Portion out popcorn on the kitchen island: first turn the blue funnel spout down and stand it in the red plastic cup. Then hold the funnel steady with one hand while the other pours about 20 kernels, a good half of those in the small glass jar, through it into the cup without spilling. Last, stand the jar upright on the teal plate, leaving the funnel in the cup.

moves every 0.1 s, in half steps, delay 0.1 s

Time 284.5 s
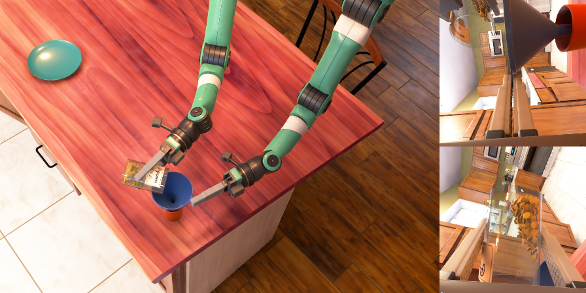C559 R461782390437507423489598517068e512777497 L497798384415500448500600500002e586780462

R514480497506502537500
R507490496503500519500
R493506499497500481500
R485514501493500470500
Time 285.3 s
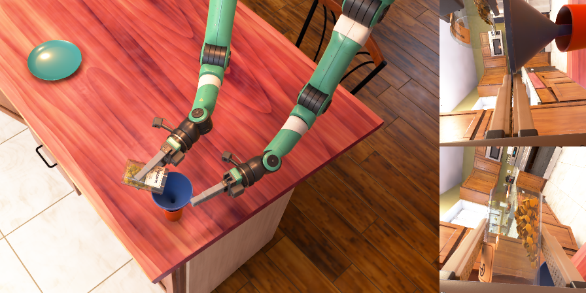C559 R461782389436504423485597517068e512777497 L497798384415500448500600500002e586780462

R492510502495500478500
R483518502494500463500
R491508500497500481500
R508488498504500520500
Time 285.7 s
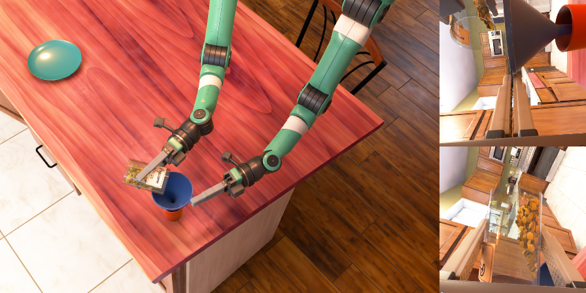C559 R461782389436505423486598517068e512777497 L497798384415500448500600500002e586780462

R519476497507500544500
R508490498503500519500
R491512500495500478500
R483518502493500461500
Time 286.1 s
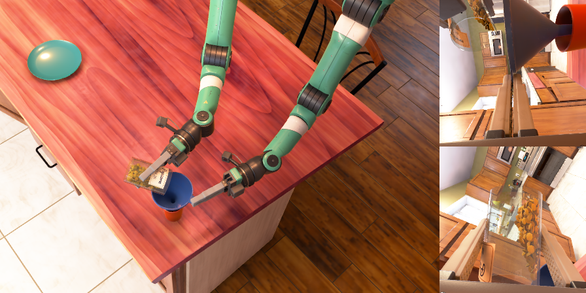C559 R463780389436498423473594520068e513777496 L497798384415500448500600500002e586780462

R492508502496500480500
R509490500504500520500
R520476496508500545500
R510490497504500520500
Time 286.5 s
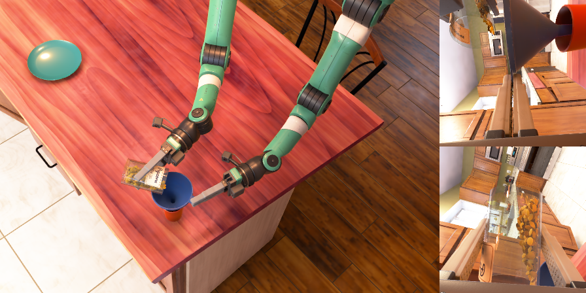C559 R461782390436504423485597518068e512777497 L497798384415500448500600500002e586780462

R491510500497500477500
R483520502493500461500
R489510501496500480500
R508490498504500520500
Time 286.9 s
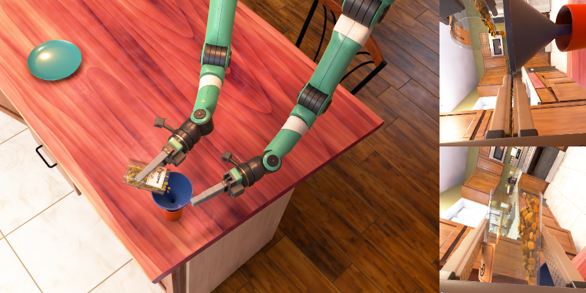C559 R461782389436505423486597518068e512777497 L497798384415500448500600500002e586780462

R519476497507500544500
R510488497503500519500
R491510500495500478500
R483518502493500461500
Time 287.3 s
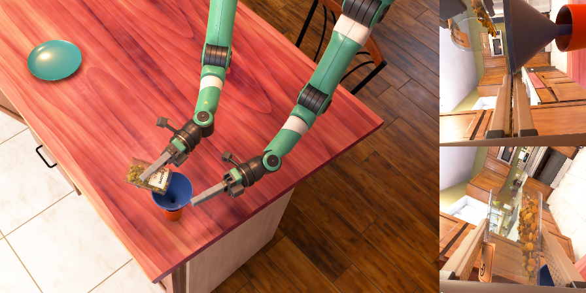C559 R463780389436497424472594520068e513777496 L497798384415500448500600500002e586780462

hold
hold
hold
hold
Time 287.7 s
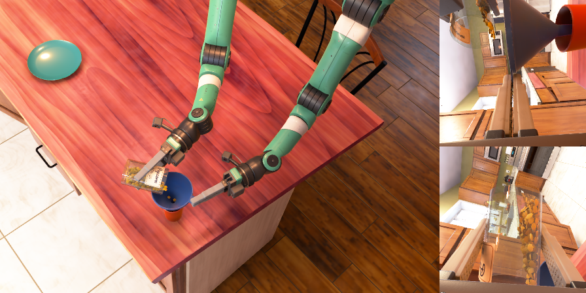C559 R461782390436506423489598517068e512777497 L497798384415500448500600500002e586780462

hold
hold
hold
hold
